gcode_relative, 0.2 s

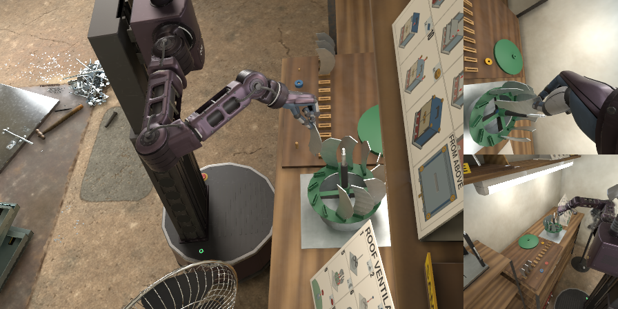R 411 -368 297, 28 -39 -88, 87 48 6, 0, tips 13 34 104, 14 44 106, 5 37 55, -8 35 49, -18 33 44. Base. Camera 379 -1284 1356, -13 62 -77, 98 -2 -18

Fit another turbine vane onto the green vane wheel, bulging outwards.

G91 G1 X-9.3 Y-54.3 Z-0.3 A0.0 B-0.6 C-10.7 S0.0
